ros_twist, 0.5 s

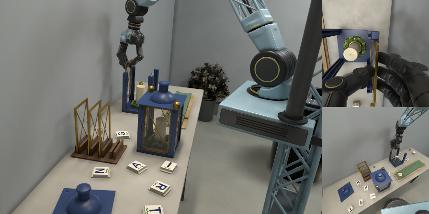R 758 -72 235, 10 4 -99, 94 31 10, 0, tips 0 -12 175, 30 8 178, 0 9 178, -30 9 178. Camera -131 1209 651, 44 -81 -38, -87 -50 7

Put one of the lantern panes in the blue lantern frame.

twist: {linear: {x: 0.000, y: 0.000, z: -0.061}, angular: {x: 0.00, y: 0.00, z: 0.00}}
gripper: {position: 0.000}
thumb: {thumb_x: 0.000, thumb_y: 0.000, thumb_z: 0.000}
index: {index_x: 0.000, index_y: 0.000, index_z: 0.000}
middle: {middle_x: 0.000, middle_y: 0.000, middle_z: 0.000}
ring: {ring_x: 0.000, ring_y: 0.000, ring_z: 0.000}
